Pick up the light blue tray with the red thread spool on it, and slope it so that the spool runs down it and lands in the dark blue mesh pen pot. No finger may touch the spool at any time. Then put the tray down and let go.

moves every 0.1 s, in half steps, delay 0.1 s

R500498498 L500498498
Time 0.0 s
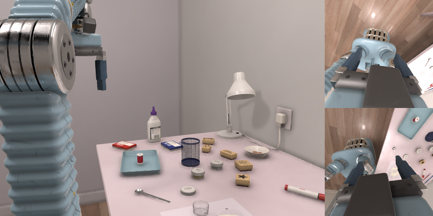C510 R448516405500600500573500568094e453496336 L375524354500600500573500568094e367498282

R501508508502502500500
R503524524504506498491
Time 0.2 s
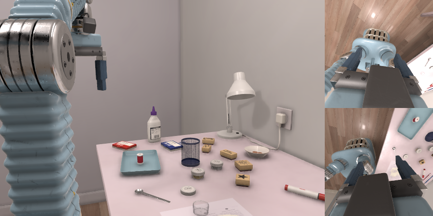C510 R448516406500600500573500568094e453496336 L375524354500600500573500568094e367498282

R507544547508512497500
R511564566514518497483
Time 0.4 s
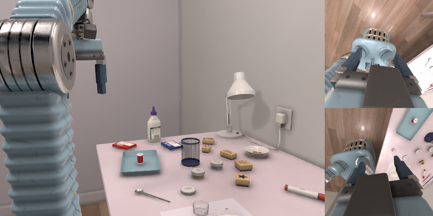C510 R448519409501600502575498566085e453496337 L375524354500600500573500568094e367498282

R514576574517522496500
R514580576519524496476e487500513
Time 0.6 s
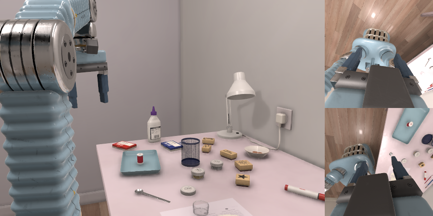C510 R450527417502600507580494560068e453496338 L375524354500600500573500568094e367498282

R514584576521524496500e482500514
R517584572523526494474
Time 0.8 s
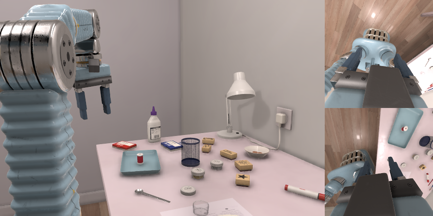C510 R451536425505599512585489552048e452496339 L375524354500600500573500568094e367498282

R519584566523530494500
R520582558525530495491
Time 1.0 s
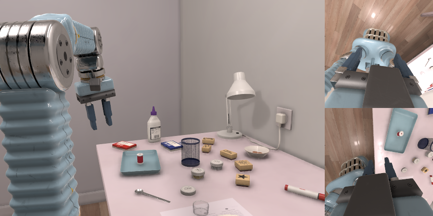C510 R453545433508598519589484543028e451496341 L375524354500600500573500568094e367498282

R521580548525530493500
R522574538525532493500e463502506
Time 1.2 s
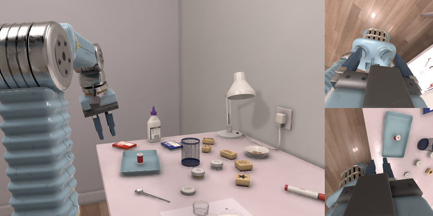C510 R455554439513596526593479531024e450496343 L375524354500600500573500568094e367498282

R517558526523528494500
R515542514519522496500
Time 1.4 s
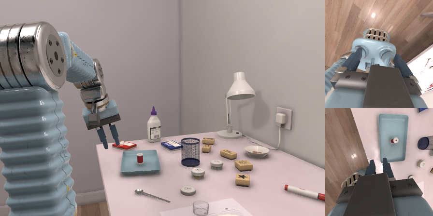C510 R457562442519593532595475518024e446496344 L375524354500600500573500568094e367498282

R510522503512512497500
hold
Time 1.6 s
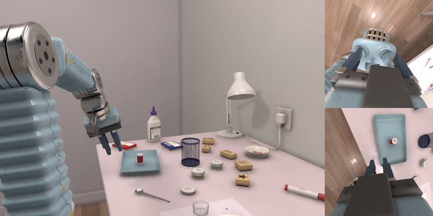C510 R459566444522591535596473510024e443497345 L375524354500600500573500568094e367498282

R500498498
hold
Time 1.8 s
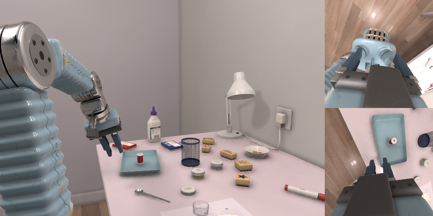C510 R459567444523590537596472509024e442497344 L375524354500600500573500568094e367498282

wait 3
R500494496
hold
R500494498
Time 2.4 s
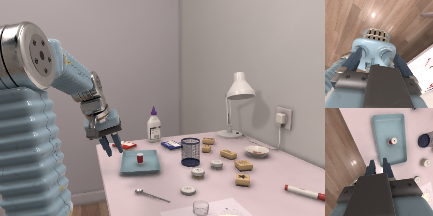C510 R459567444523590537596472509024e442497344 L375524354500600500573500568094e367498282

hold
hold
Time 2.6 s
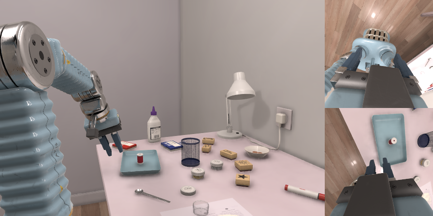C510 R459566444523590537596472509024e442497344 L375524354500600500573500568094e367498282

R504518498500502500496
R510538499500502500493
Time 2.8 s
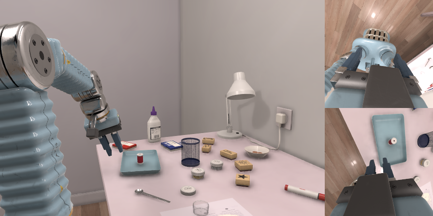C510 R459567444523590537596472509024e442497344 L375524354500600500573500568094e367498282

R514548499
R516546500
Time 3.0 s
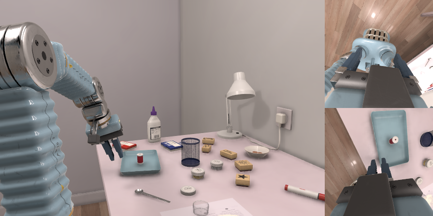C510 R460572444523590536596472509017e442497345 L375524354500600500573500568094e367498282

R512538499
R510530499
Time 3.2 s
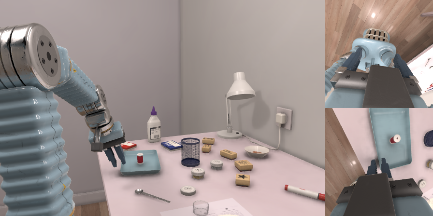C510 R462577444523590536596472509017e443497347 L375524354500600500573500568094e367498282

R506518499
R502510498
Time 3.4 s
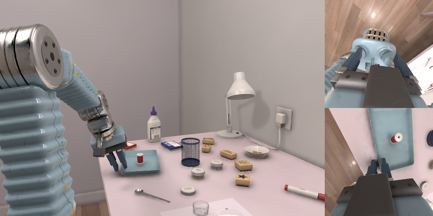C510 R463580444523590536596472509017e444497348 L375524354500600500573500568094e367498282

hold
hold
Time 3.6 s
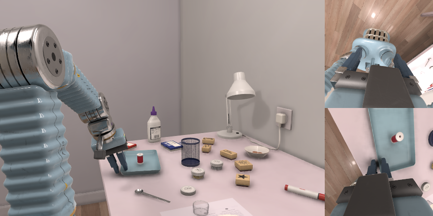C510 R463581444523590536596472509017e444497349 L375524354500600500573500568094e367498282

hold
R502496498500500500483
hold
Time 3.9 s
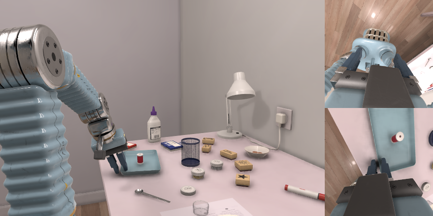C510 R463581444523590536596472509017e444497349 L375524354500600500573500568094e367498282

R500496498
hold
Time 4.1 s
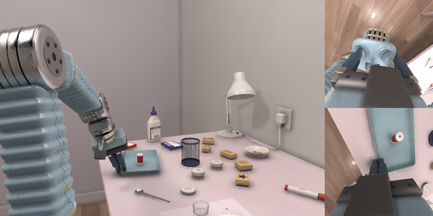C510 R463581444523590536596472509002e444497349 L375524354500600500573500568094e367498282

hold
hold
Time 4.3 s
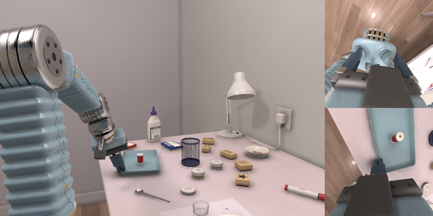C510 R463581444523590536596472509002e444497349 L375524354500600500573500568094e367498282

R500490498
R500484498
R500474498
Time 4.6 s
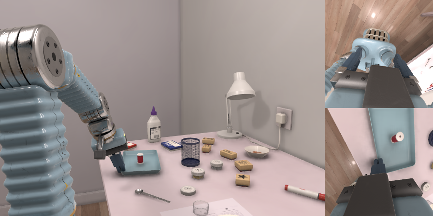C510 R463581444523590536596472509002e444497349 L375524354500600500573500568094e367498282

R500468498e493500489
R500466498e493500489
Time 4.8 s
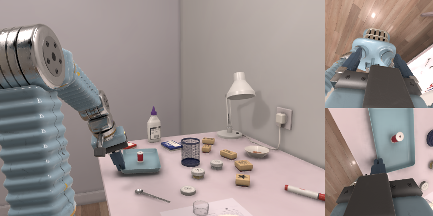C510 R463579444523590536596472509002e444497348 L375524354500600500573500568094e367498282

R500472498e497500492
R500482498e499500494
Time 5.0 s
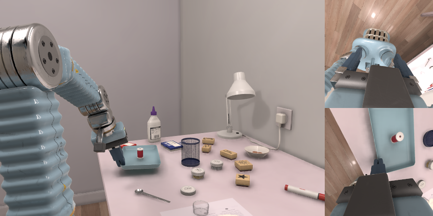C510 R463576444523590536596472509002e443497347 L375524354500600500573500568094e367498282

Re498500498
hold
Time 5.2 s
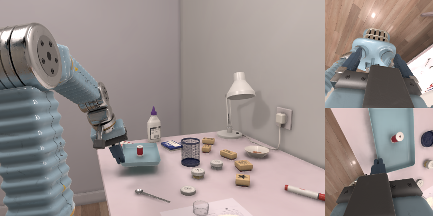C510 R463574444523590536596472509002e443497346 L375524354500600500573500568094e367498282

hold
R504492502
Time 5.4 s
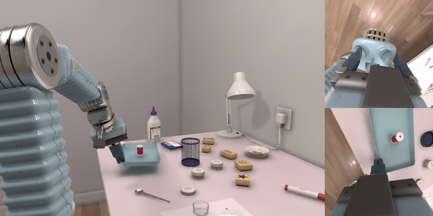C510 R463574444523590536596472509002e443497347 L375524354500600500573500568094e367498282

R507488507
R515480514
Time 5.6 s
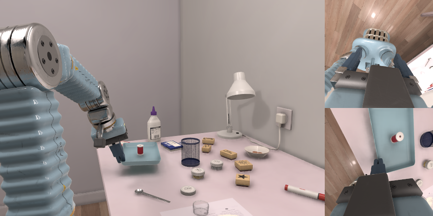C510 R463573445523590536596472509002e443497347 L375524354500600500573500568094e367498282

R520474522
R527464529
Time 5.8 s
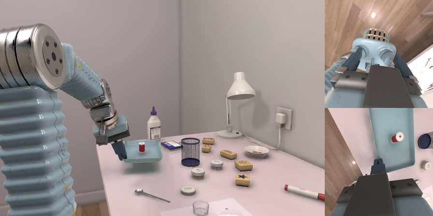C510 R465571446523590536596472509002e445497348 L375524354500600500573500568094e367498282

R533458536502500498500
R538456540
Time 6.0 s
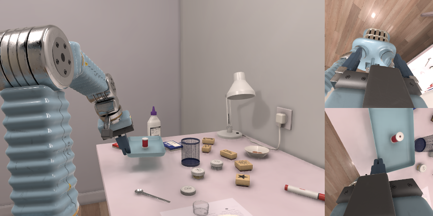C510 R468568450523591536596472509002e447497350 L375524354500600500573500568094e367498282

R540458542
R540460544
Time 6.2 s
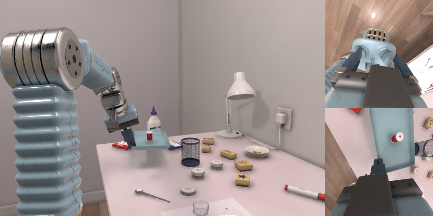C510 R472564454523590536596472509002e450497353 L375524354500600500573500568094e367498282

R538466544e540510540
R536476542500498498500
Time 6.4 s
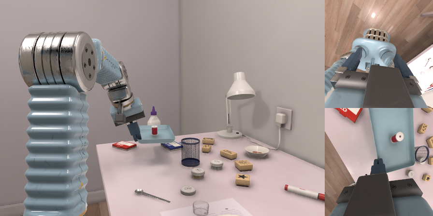C510 R476560459523590536596472509002e455498357 L375524354500600500573500568094e367498282

R534486538
R531492531502500498500e561516530
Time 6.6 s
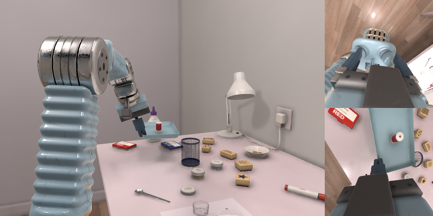C510 R480558464524590536595471510002e460499362 L375524354500600500573500568094e367498282

R526498525
R516502518
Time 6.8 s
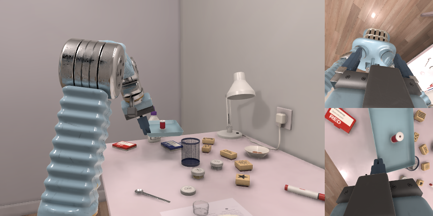C510 R483558467524590536595471509002e466501365 L376524354500600500573500568094e367498282

R509502511
hold
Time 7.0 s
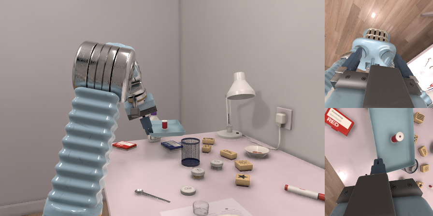C510 R485559469524590536595471509002e470502367 L376524354500600500573500568094e367498282

hold
hold
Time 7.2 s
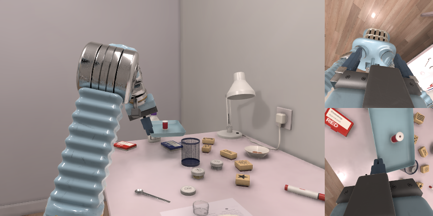C510 R485559469524590537595471509002e472503368 L375524354500600500573500568094e367498282

R500496498
hold
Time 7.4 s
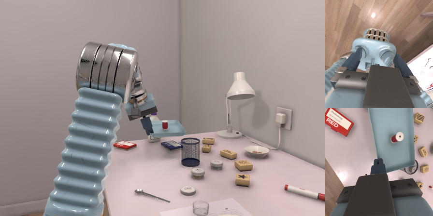C510 R485559469524590537595471509002e472503368 L375524354500600500573500568094e367498282

R500492498504500502500
R500488498510500505500
